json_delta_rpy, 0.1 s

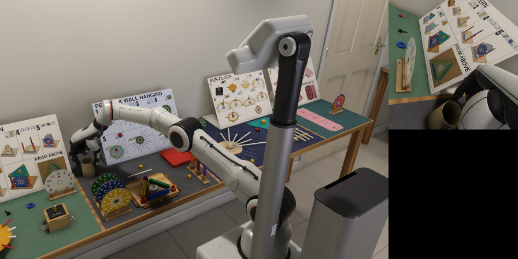R 847 332 68, 1 0 -100, 64 77 0, 38, tips 21 25 177, 22 107 178, 9 62 105, -14 57 94, -30 55 85. Base. Camera -440 625 923, 73 -49 -48, -55 -84 2

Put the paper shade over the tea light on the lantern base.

{"arm": {"position": {"x": 0.0, "y": -0.2, "z": -0.3}, "grip": 0.26, "thumb": {"thumb_x": 0.1, "thumb_y": 4.0, "thumb_z": 0.0}, "index": {"index_x": 0.1, "index_y": -3.9, "index_z": 0.0}}}
